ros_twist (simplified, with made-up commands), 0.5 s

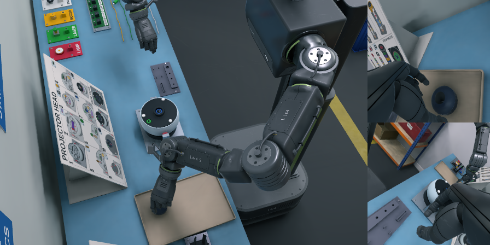R 429 -220 168, 0 0 -100, -18 98 0, 9, tips 12 24 104, 12 55 106, 5 37 62, -8 34 55, -18 33 50. L 536 299 50, 0 0 -100, -64 -77 0, 41, tips 12 -3 105, 13 -76 105, 5 -37 62, -8 -33 56, -18 -33 50. Base. Camera 598 774 1202, -15 -53 -83, -96 28 0

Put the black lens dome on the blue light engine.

right_twist: {linear: {x: 0.000, y: 0.000, z: 0.000}, angular: {x: 0.00, y: 0.00, z: 0.00}}
right_gripper: {position: 0.009}
right_thumb: {thumb_x: 0.000, thumb_y: 0.000, thumb_z: 0.000}
right_index: {index_x: 0.000, index_y: 0.000, index_z: 0.000}
right_middle: {middle_x: 0.000, middle_y: 0.000, middle_z: 0.000}
right_ring: {ring_x: 0.000, ring_y: 0.000, ring_z: 0.000}
right_little: {little_x: 0.000, little_y: 0.000, little_z: 0.000}
left_twist: {linear: {x: 0.010, y: 0.002, z: -0.053}, angular: {x: 0.00, y: 0.00, z: 0.00}}
left_gripper: {position: 0.035}
left_thumb: {thumb_x: 0.000, thumb_y: -0.007, thumb_z: 0.000}
left_index: {index_x: 0.001, index_y: 0.010, index_z: 0.000}
left_middle: {middle_x: 0.000, middle_y: 0.000, middle_z: 0.000}
left_ring: {ring_x: 0.000, ring_y: 0.000, ring_z: 0.000}
left_little: {little_x: 0.000, little_y: 0.000, little_z: 0.000}
cmd_vel: {linear: {x: 0.000, y: 0.000}, angular: {z: 0.000}}
